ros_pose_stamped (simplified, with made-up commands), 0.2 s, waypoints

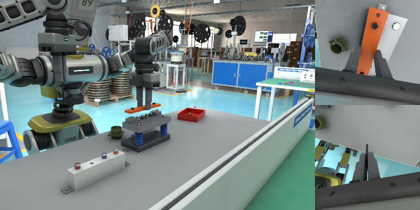R 374 -229 1051, 0 0 -100, 51 -86 0, 5. L 445 42 934, 0 0 -100, 100 0 0, 30. Base. Camera 1032 -566 1143, -63 74 -24, 75 66 2
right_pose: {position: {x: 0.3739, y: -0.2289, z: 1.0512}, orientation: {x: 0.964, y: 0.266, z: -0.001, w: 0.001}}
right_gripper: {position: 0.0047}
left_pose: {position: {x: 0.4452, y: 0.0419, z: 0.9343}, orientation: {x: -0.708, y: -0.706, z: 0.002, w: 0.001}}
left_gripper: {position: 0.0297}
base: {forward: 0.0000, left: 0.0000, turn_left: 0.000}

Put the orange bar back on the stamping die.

right_pose: {position: {x: 0.3738, y: -0.2288, z: 1.0513}, orientation: {x: 0.964, y: 0.266, z: -0.001, w: 0.001}}
right_gripper: {position: 0.0000}
left_pose: {position: {x: 0.4553, y: 0.0344, z: 0.9323}, orientation: {x: -0.708, y: -0.706, z: 0.001, w: -0.001}}
left_gripper: {position: 0.0196}
